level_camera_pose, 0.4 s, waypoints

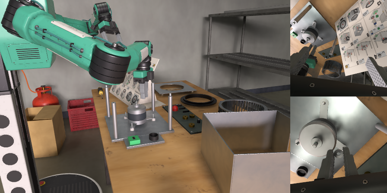R -12 308 981, 1 100 -1, 43 0 90, 18. L -171 96 1266, 33 88 -35, 52 14 84, 110. Base. Camera 439, -1 30 95, 100 3 0
R497577495501600499543500590018 L457524566533588465552514584110 B500500500

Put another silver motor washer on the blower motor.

R476579501500600499555501584017 L457524567
